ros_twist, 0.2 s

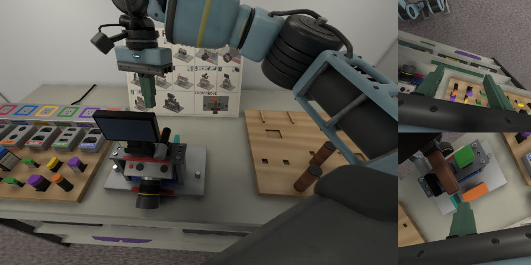R 557 -80 214, -21 14 -97, 74 67 -7, 0. L 367 272 269, 0 0 -100, 42 91 0, 70. Base. Head -27 47. Camera 201 -36 463, 61 -31 -73, -45 -89 0

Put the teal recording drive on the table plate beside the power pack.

right_twist: {linear: {x: 0.021, y: 0.072, z: -0.114}, angular: {x: 0.19, y: -0.09, z: 0.91}}
right_gripper: {position: 0.000}
left_twist: {linear: {x: 0.000, y: 0.000, z: 0.000}, angular: {x: 0.00, y: 0.00, z: 0.00}}
left_gripper: {position: 0.070}
cmd_vel: {linear: {x: 0.000, y: 0.000}, angular: {z: 0.00}}
head: {pan: 0.00, tilt: 0.00}
